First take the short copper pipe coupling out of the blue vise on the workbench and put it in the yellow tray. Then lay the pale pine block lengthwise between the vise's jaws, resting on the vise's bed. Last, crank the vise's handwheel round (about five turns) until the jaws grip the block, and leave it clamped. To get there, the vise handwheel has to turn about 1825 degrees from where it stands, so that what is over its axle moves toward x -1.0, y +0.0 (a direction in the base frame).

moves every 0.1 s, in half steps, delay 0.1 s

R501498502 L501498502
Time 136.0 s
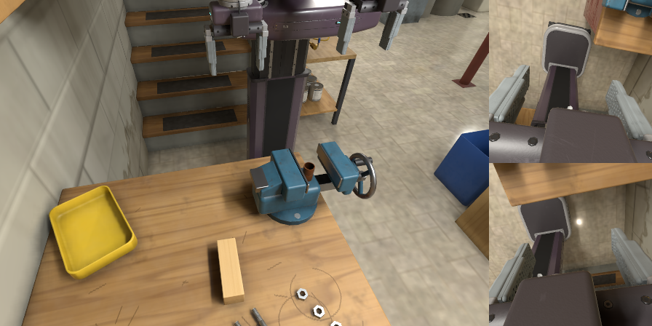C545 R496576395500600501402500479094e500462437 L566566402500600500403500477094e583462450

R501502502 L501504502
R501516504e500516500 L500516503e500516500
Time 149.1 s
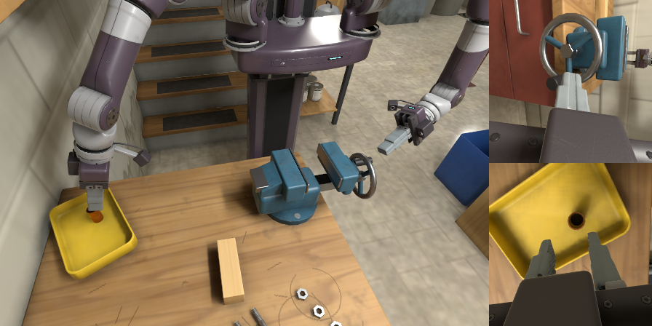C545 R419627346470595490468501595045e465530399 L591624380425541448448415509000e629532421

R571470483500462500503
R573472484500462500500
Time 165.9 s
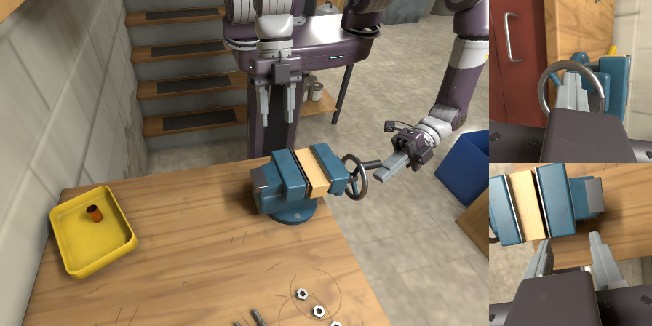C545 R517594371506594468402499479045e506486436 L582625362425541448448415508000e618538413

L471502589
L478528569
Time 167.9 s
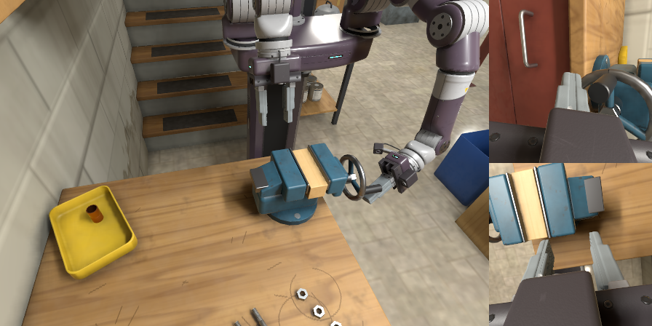C545 R517594371506594467402499479045e506486436 L579641355425540448449415509000e616555410

L488412532
L478428569
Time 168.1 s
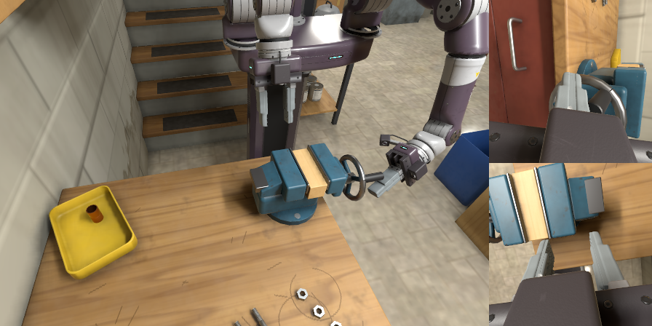C545 R517594371506594468402499479045e506486436 L579632355425541448448415508000e616547410

L474446592
L470460596
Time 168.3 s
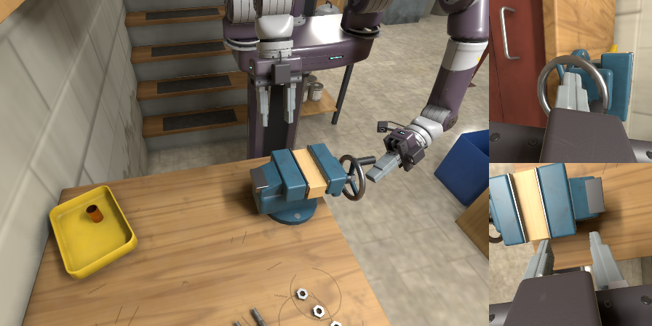C545 R517594371506594468402499479045e506486436 L578626362425540447448415509000e615538413

L473506585
L480542565
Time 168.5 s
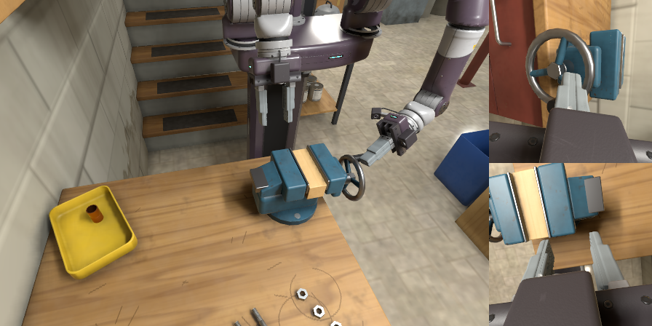C545 R517594372506594467402499479045e506486436 L575623372425540447448415509000e615533415

L487552546
L494546532
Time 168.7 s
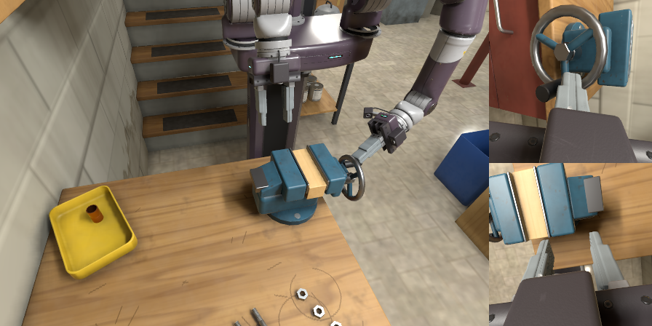C545 R516594371506594467402499479045e506486436 L573629377425540447448415509000e615536415

L496538517
L497532508
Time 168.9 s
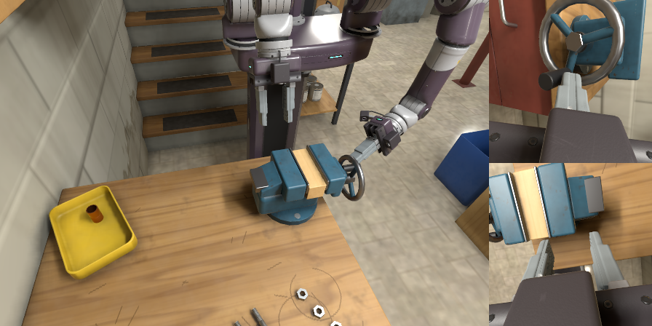C545 R517594371506594467402499479045e506486436 L573633379425540448449415509000e615540415

L498526504
L498526504
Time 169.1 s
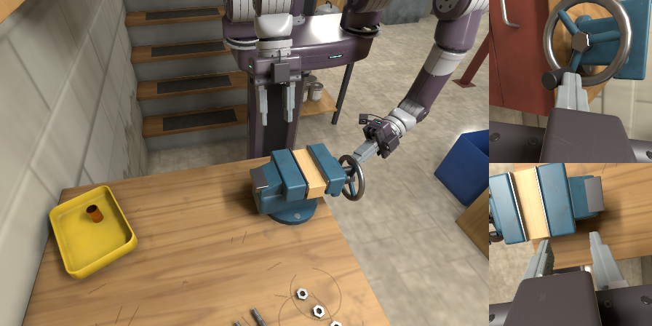C545 R517594372506594467402499479045e506486436 L573634379424538447449414511000e616543414

L498526504
L498524504
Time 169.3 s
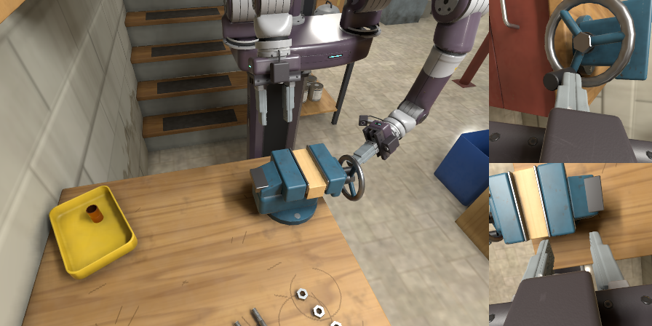C545 R517594372506594467402499479045e506486435 L573635379424537447450414511000e616545414

L498524504
hold
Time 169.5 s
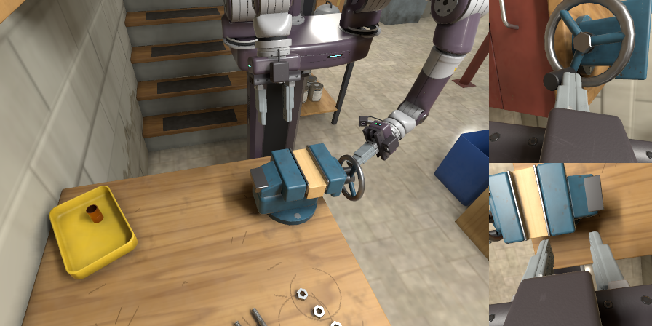C545 R516594372506594467402499479045e506486435 L573635379424537447450414512000e616545414

hold
L496506517
L499486530508500493510
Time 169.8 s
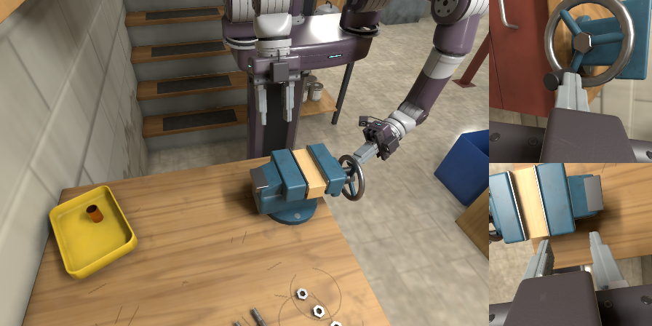C545 R516594372506594467402499479045e506486435 L573635379424537447451414512000e616546414

L520468547507500496509
L547458557506500498540
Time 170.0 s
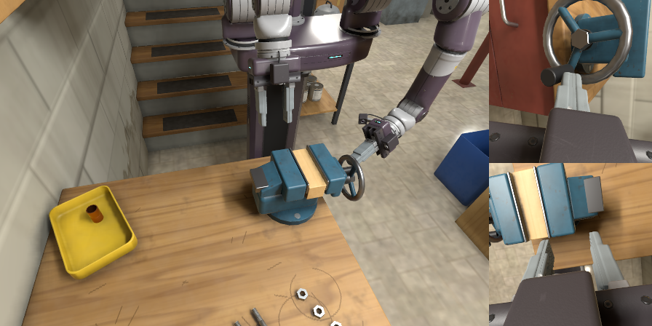C545 R516594371506594467402499479045e506486435 L573634380424538447450414511000e616543415

L563448554502500499540
L562450549502502499540
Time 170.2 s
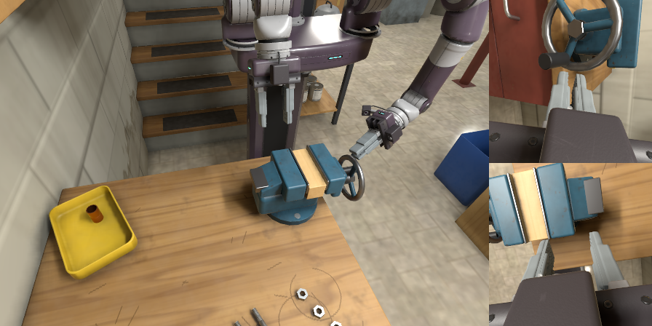C545 R517594371507594468402499479045e506486436 L577629386425540448449415509018e621538418

L549460537502502499522
L532470525
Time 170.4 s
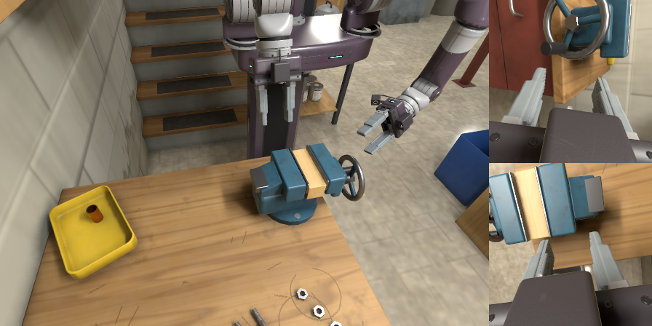C545 R517594372506594467402499479045e506486436 L584624391425540448448415508058e627532423

L518484514
L505492506
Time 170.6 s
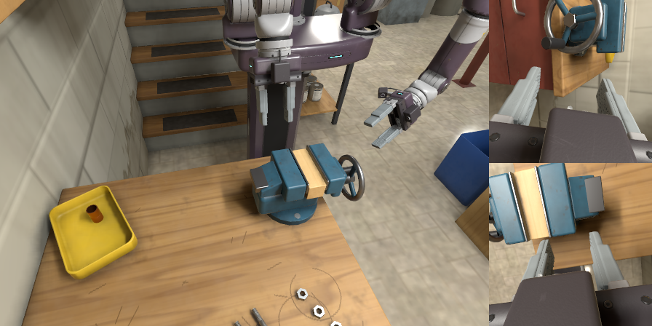C545 R517594371506594467402499479045e506486436 L588621394425541448448415508070e631529426

hold
hold
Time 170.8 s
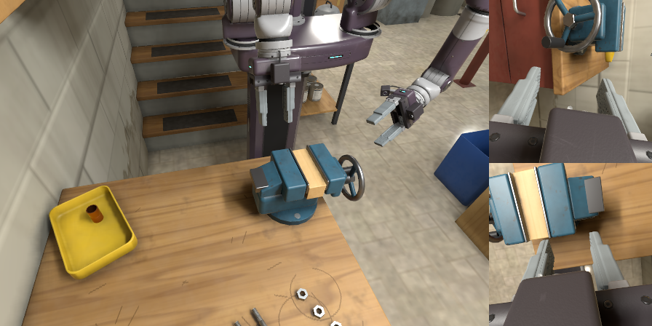C545 R517594371506594468402499479045e506486436 L589620394425541448448415508070e631528427

hold
hold
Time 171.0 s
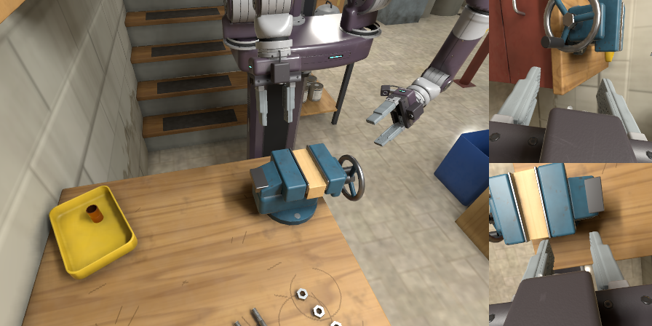C545 R517594371506594467402499479045e506486436 L589620394425541448448415508070e631528427

hold
hold
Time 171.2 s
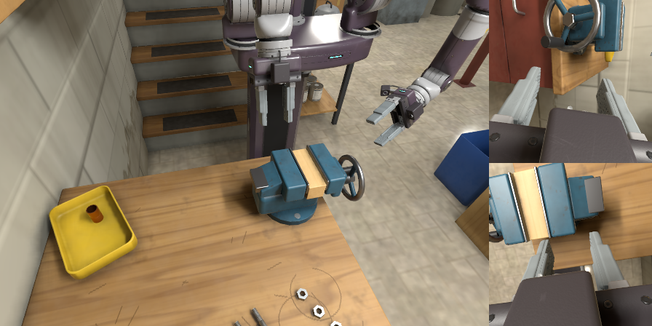C545 R517594371506594467402499479045e506486436 L589620394425541448448415508070e631528427

hold
hold
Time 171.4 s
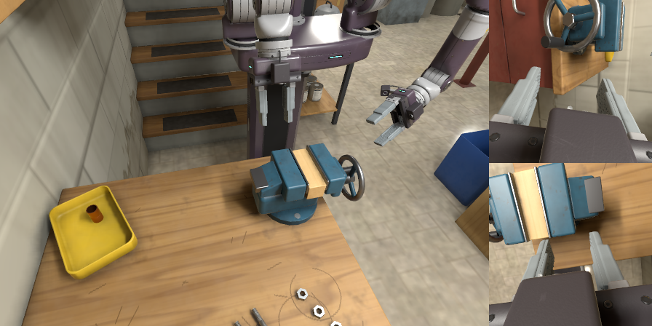C545 R517594371506594467402499479045e506486436 L589620394425541448448415508070e631528427

hold
hold
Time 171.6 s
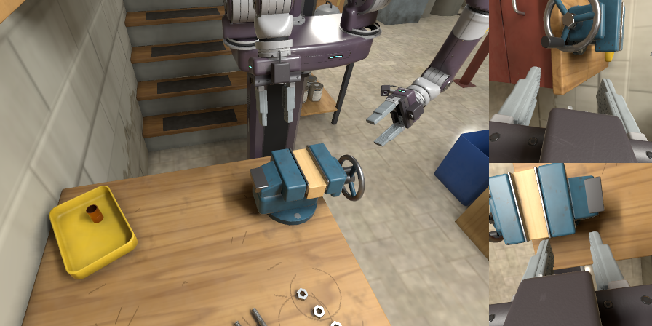C545 R517594371506594467402499479045e506486436 L589620394425541448448415508070e631528427

done
